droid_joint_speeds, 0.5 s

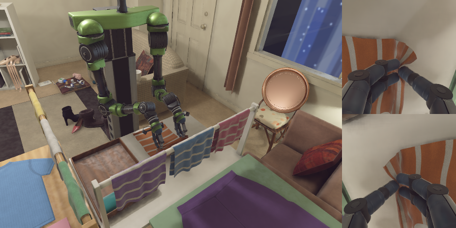R joints -23 1 116 -27 -61 -151, 566 -84 101, 36 0 -93, -93 9 -36, 0, tips 0 -9 146, 12 5 147, -12 6 148. L joints -22 0 116 -22 -59 -157, 566 84 101, 36 0 -93, 93 0 36, 0, tips 0 8 146, 12 -7 148, -12 -6 148. Torso joints 551. Base. Camera 1304 -609 1004, -63 50 -59, 60 80 5

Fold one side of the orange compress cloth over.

[-0.22, -0.43, 0.14, -0.53, 0.35, 0.56, 1.00, 0.000, 0.000, 0.000, 0.000, 0.000, 0.000, 0.000, 0.000, 0.000, -0.22, -0.45, 0.15, -0.55, 0.39, 0.55, 1.00, 0.000, 0.000, 0.000, 0.000, 0.000, 0.000, 0.000, 0.000, 0.000, 0.000, 0.000, 0.000, 0.000]
